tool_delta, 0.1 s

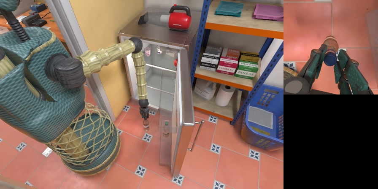R -81 1302 852, 0 100 0, 72 0 -70, 28. Camera 1541, -7 75 66, 100 9 0

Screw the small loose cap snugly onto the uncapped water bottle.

R500500504500500500472
